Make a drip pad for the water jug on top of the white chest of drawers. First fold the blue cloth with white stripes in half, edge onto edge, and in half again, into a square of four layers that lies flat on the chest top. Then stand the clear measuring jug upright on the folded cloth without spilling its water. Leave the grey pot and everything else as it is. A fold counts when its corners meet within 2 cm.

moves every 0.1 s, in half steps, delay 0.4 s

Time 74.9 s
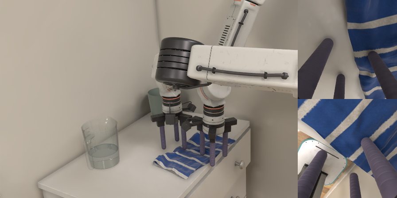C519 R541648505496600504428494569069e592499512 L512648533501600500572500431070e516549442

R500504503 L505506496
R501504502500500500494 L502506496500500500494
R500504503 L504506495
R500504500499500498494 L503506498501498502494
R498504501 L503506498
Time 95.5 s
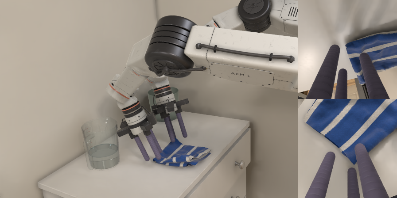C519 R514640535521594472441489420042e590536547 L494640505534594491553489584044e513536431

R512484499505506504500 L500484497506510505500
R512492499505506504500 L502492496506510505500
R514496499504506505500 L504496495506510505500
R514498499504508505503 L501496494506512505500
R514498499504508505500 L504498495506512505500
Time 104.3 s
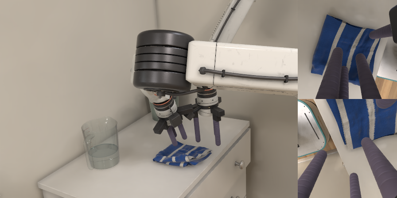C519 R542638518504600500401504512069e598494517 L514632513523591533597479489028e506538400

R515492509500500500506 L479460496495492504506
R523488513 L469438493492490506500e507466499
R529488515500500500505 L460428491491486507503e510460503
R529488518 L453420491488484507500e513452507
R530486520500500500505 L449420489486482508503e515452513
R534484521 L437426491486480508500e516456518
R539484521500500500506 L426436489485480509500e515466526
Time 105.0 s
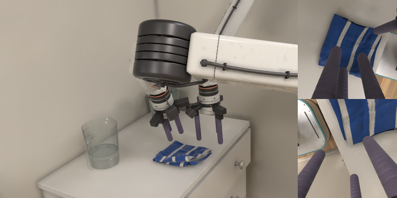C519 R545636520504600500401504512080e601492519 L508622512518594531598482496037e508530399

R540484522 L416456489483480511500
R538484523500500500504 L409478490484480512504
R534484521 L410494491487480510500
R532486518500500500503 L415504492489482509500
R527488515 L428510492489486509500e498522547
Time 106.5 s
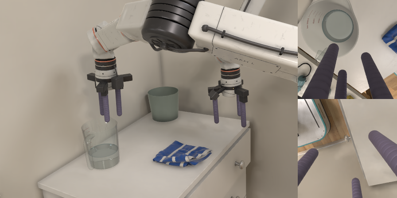C519 R564628532504600500401504511099e615481525 L461604506493600506593504536047e513521418

L491530502498498501500
L491542505
L494546505500500500500
L497552502e492538516
L498554501e491542515
L498552501
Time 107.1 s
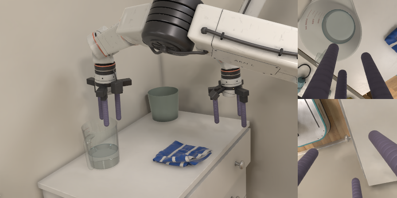C519 R564628532504600500401504511099e615482525 L459610507493600505593505537047e513525420

L500546503
L501536502
L500524500500500500485
L503512498
L508502494501500502471
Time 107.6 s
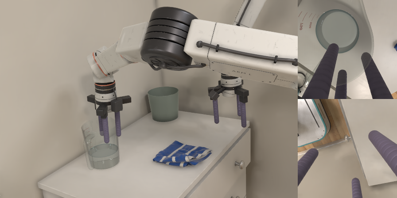C519 R564628532504600500401504511099e615482525 L458625508494600505593504537047e511533423

L508496494
L508496494500500500482
L506498495
L506498498
hold
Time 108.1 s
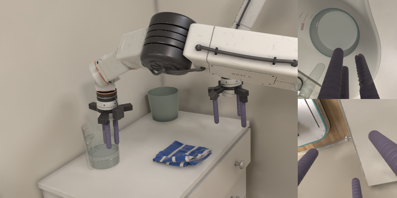C519 R564628532504600500401504511099e615482525 L458628507493600506593504537018e510534422

hold
hold
hold
L504484499
L507470499
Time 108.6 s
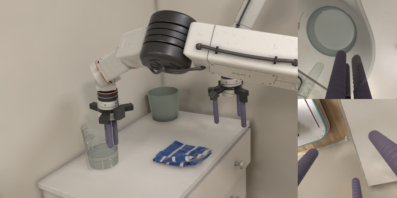C519 R564628532504600500401504511099e615482525 L459628506493600505593504537013e510533422

L508456501
L510448500e502484493
L514454499
L522464498
L536472497
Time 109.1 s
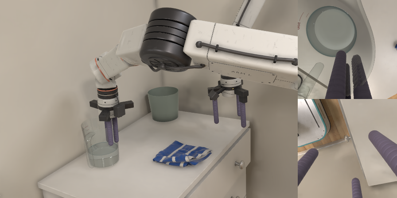C519 R564628532504600500401504511099e615482525 L460624506494600505593504537013e511530421

L552472498
L570478496
L582482495e505472481
L588488495e507476482
L586492497e510474490
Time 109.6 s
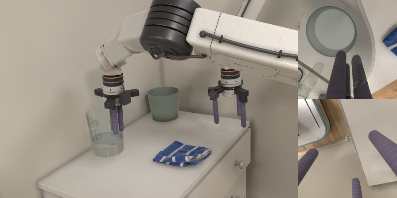C519 R564628532504600500401504511099e615482525 L468616506494600505593504537013e512523417

L588494495e511474494
L588494495e512474496
L588496495e513476500
L588496495e514476505
L582498495e513478507
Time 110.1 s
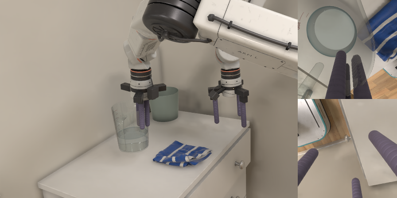C519 R564628532504600499401504511099e615482525 L491614505493600505593504537012e515514412

L576502494e513482510
L568504496501500502500e510488513
L559506498
L549508498
L539514498
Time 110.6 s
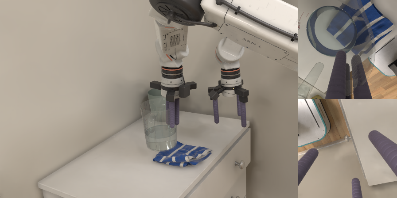C519 R564628532504600500401504511099e615482525 L514615503494600505593504537012e519506412

L526520498
L514526499
L506528498
L506528498e491520512
L504522499
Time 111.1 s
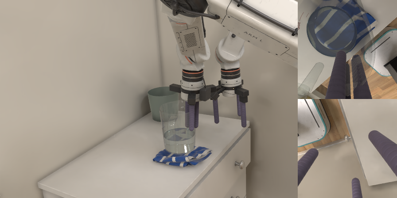C519 R565628532504600500401504511099e615482525 L526619503493600505593504537012e521504416

L504512499
L502502499
hold
hold
L502498499
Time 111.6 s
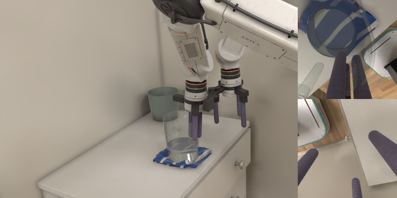C519 R564628532504600500401504511099e615482525 L527627503493600505593504537012e520508419

L500502500501500502510
L498502501501502502507
L498500501501500502521
L498498501500500500500
L497492502
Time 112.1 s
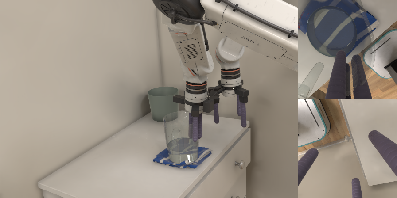C519 R564628532504600500401504511099e615482525 L527628503493600505593504537013e520508419

L500474500
L503454498501500502513
L506432495e509476475
L508420494e510474470
L508418494e514470472
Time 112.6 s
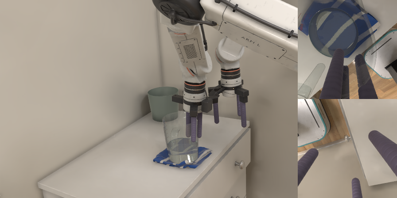C519 R564628532504600499401504511099e615482525 L526626503493600505593504536034e520507419

L507424492499500498506e516472475
L508440481e512478470
L509456465500500500513e508484461
L508472445e502488448
L510480431500500500510e502492438
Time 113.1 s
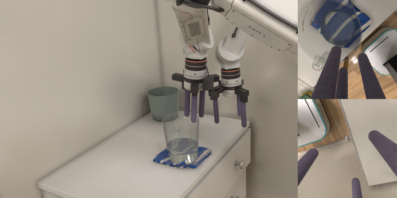C519 R565628532504600500401504511099e615482525 L527605502493600506593505536042e524498410

L512484430e504496436
L509486437497500500505e504500444
L508490451
R501498502 L507492467
L505496484
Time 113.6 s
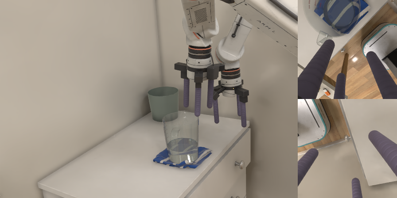C519 R564628532504600499401504511099e615482525 L530597487493600507593504536065e526494393

L502498496
hold
hold
hold
hold
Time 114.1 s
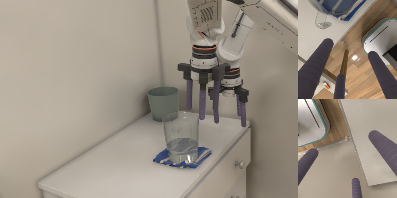C519 R564628532504600500401504511099e615482525 L530596479493600506593505536070e528494386

hold
hold
hold
hold
hold
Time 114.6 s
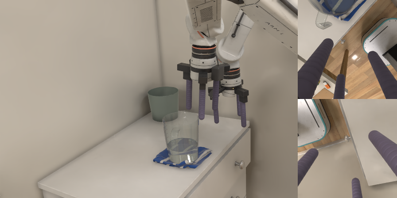C519 R564628532504600500401504511099e615482525 L530596479493600505593505536070e528494386

hold
hold
hold
hold
hold
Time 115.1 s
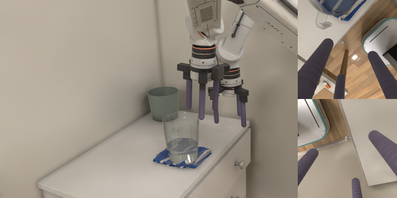C519 R564628532504600500401504511099e615482525 L530596479493600505593505536070e528494386

done
